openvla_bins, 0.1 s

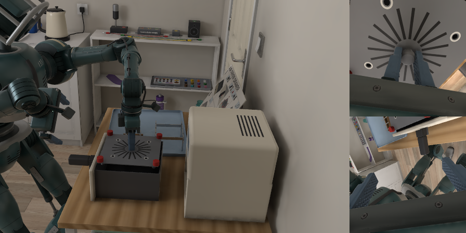R -327 15 1077, 13 33 94, -8 94 -32, 110. L -148 96 1277, -6 90 44, 17 44 -88, 21. Base. Camera 1587, 5 -90 -44

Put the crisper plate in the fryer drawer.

128 128 128 128 128 128 255 127 132 129 128 128 128 0 128 128 128
